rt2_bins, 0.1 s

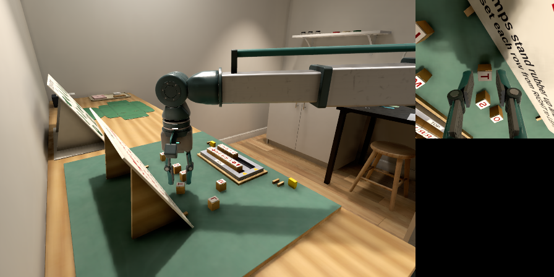R 692 -492 61, 0 0 -100, 85 -52 0, 32. Base. Camera 899 -44 370, -51 -77 -38, -83 55 -1

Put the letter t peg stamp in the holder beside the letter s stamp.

0 128 128 123 128 128 128 170 128 128 128
